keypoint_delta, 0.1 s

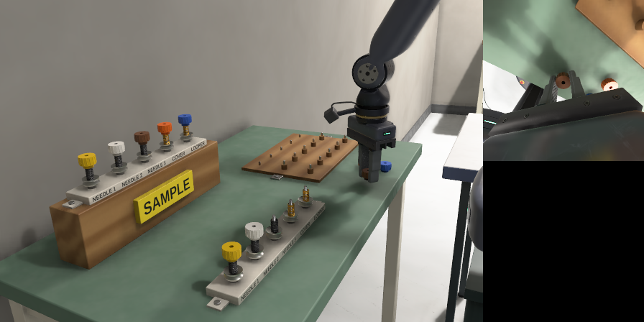R 255 388 934, 0 100 0, -32 0 95, 25. Base. Camera 410, -2 35 94, 100 5 0

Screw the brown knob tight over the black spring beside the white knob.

R475482471509499514489499489 B500500500
